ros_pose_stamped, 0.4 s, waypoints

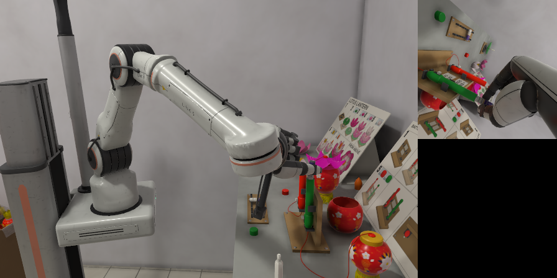R 587 -332 1007, 92 21 -34, -26 96 -10, 0, tips 21 52 176, 23 83 177, 9 64 89, -15 60 80, -31 60 72. Camera 247 -995 1285, 14 96 -26, 99 -15 -5
pose: {position: {x: 0.5867, y: -0.3316, z: 1.0070}, orientation: {x: -0.136, y: 0.806, z: 0.032, w: 0.575}}
gripper: {position: 0.0000}
thumb: {thumb_x: 0.0214, thumb_y: 0.0520, thumb_z: 0.1759}
index: {index_x: 0.0225, index_y: 0.0826, index_z: 0.1774}
middle: {middle_x: 0.0093, middle_y: 0.0639, middle_z: 0.0890}
ring: {ring_x: -0.0147, ring_y: 0.0603, ring_z: 0.0799}
little: {little_x: -0.0314, little_y: 0.0597, little_z: 0.0725}

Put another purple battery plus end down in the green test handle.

pose: {position: {x: 0.5823, y: -0.3360, z: 0.9994}, orientation: {x: -0.096, y: 0.749, z: 0.084, w: 0.650}}
thumb: {thumb_x: 0.0222, thumb_y: 0.0599, thumb_z: 0.1735}
index: {index_x: 0.0234, index_y: 0.0757, index_z: 0.1751}
middle: {middle_x: 0.0092, middle_y: 0.0636, middle_z: 0.0892}
ring: {ring_x: -0.0149, ring_y: 0.0602, ring_z: 0.0800}
little: {little_x: -0.0308, little_y: 0.0597, little_z: 0.0723}
